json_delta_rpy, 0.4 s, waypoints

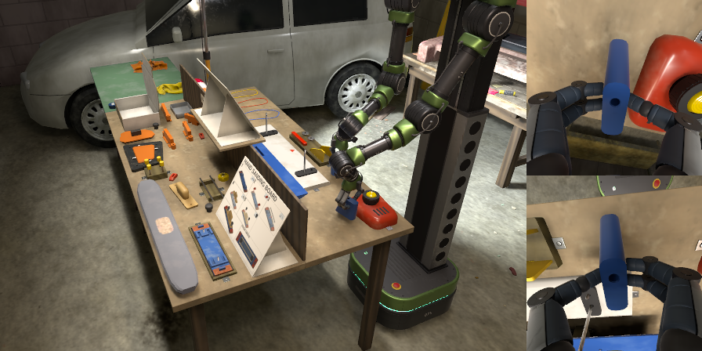R 371 -155 58, 0 0 -100, 0 100 0, 22, tips 0 -20 128, 12 19 130, -12 19 130. L 502 141 58, 0 0 -100, -97 -23 0, 22, tips 0 20 128, 12 -19 131, -12 -19 130. Base. Camera 1398 1345 1154, -33 -77 -54, -92 40 -1

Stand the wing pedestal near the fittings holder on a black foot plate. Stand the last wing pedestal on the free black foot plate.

{"right": {"position": {"x": 0.0, "y": -0.5, "z": 64.3}, "rotation": {"roll": 0.0, "pitch": -0.9, "yaw": 0.0}, "grip": 0.06, "thumb": {"thumb_x": 0.0, "thumb_y": 8.6, "thumb_z": -4.4}, "index": {"index_x": 0.0, "index_y": -6.4, "index_z": -3.1}, "middle": {"middle_x": 0.0, "middle_y": -7.0, "middle_z": -2.8}}, "left": {"position": {"x": 37.9, "y": -7.1, "z": 3.2}, "rotation": {"roll": -1.9, "pitch": -10.3, "yaw": 0.2}, "grip": 0.06, "thumb": {"thumb_x": 0.0, "thumb_y": -7.9, "thumb_z": -4.5}, "index": {"index_x": 0.0, "index_y": 7.5, "index_z": -3.2}, "middle": {"middle_x": 0.0, "middle_y": 7.5, "middle_z": -3.0}}, "base": {"forward": 0.0, "left": -0.1, "turn_left": 0.0}}
